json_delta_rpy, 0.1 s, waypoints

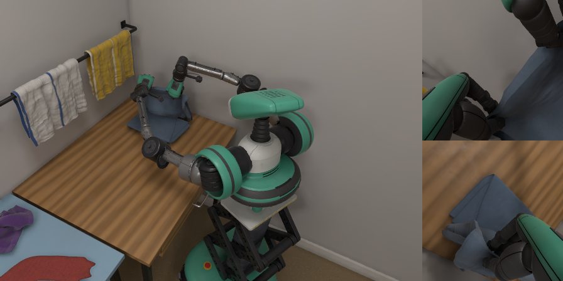R 643 -23 1039, 46 -48 -75, -25 73 -63, 0, tips 14 35 124, 22 51 126, 2 50 126, -12 47 121, -28 49 109. L 797 72 1039, 59 -29 -75, -47 63 -61, 3, tips 18 -32 125, 21 -50 126, 8 -49 127, -13 -47 121, -28 -88 110. Base. Camera -462 719 1952, 55 -50 -67, -61 -79 9

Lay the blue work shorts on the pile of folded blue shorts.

{"right": {"position": {"x": -8.3, "y": 17.7, "z": -19.4}, "rotation": {"roll": 1.3, "pitch": 0.9, "yaw": -0.5}, "thumb": {"thumb_x": 4.7, "thumb_y": 35.7, "thumb_z": -17.1}, "index": {"index_x": -3.7, "index_y": -22.1, "index_z": -11.4}, "middle": {"middle_x": 3.2, "middle_y": -11.3, "middle_z": -6.3}, "ring": {"ring_x": 1.0, "ring_y": -4.4, "ring_z": -2.3}, "little": {"little_x": 0.2, "little_y": 0.7, "little_z": 0.0}}, "left": {"position": {"x": -8.6, "y": 18.2, "z": -18.1}, "rotation": {"roll": 0.4, "pitch": 2.0, "yaw": -2.7}, "grip": 0.00, "thumb": {"thumb_x": 1.9, "thumb_y": -36.4, "thumb_z": -16.8}, "index": {"index_x": -2.6, "index_y": 22.7, "index_z": -10.9}, "middle": {"middle_x": -3.8, "middle_y": 10.4, "middle_z": -6.9}, "ring": {"ring_x": 0.1, "ring_y": -1.3, "ring_z": 0.6}, "little": {"little_x": 0.7, "little_y": -1.1, "little_z": 0.0}}, "base": {"forward": -0.1, "left": 0.2, "turn_left": 0.0}}
